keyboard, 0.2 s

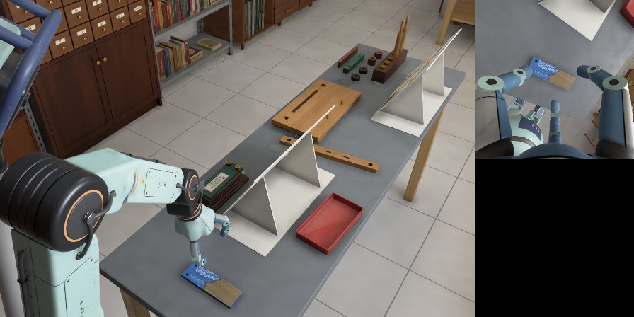R -87 849 700, 16 96 23, 79 1 -61, 80, tips 0 -48 146, 41 24 147, -41 24 147. Base. Camera 1004, -1 64 77, 100 1 0

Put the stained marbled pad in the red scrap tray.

> a19 f43 w4 k8 j5
